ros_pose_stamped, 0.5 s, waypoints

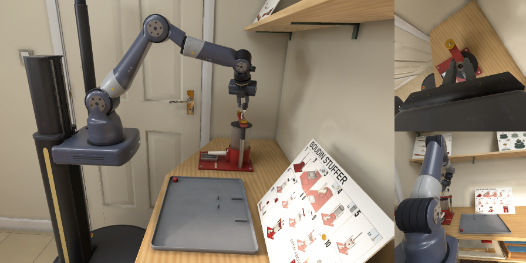R 649 114 285, 14 48 -87, 96 -28 0, 21. Base. Camera 507 -1006 546, -5 94 -33, 100 6 2
pose: {position: {x: 0.6491, y: 0.1137, z: 0.2854}, orientation: {x: -0.773, y: -0.580, z: -0.207, w: 0.156}}
gripper: {position: 0.0207}
base: {forward: 0.0000, left: 0.0000, turn_left: 0.000}

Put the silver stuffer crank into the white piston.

pose: {position: {x: 0.6491, y: 0.1136, z: 0.2778}, orientation: {x: -0.773, y: -0.580, z: -0.206, w: 0.155}}
gripper: {position: 0.0000}
base: {forward: -0.0002, left: 0.0000, turn_left: 0.000}
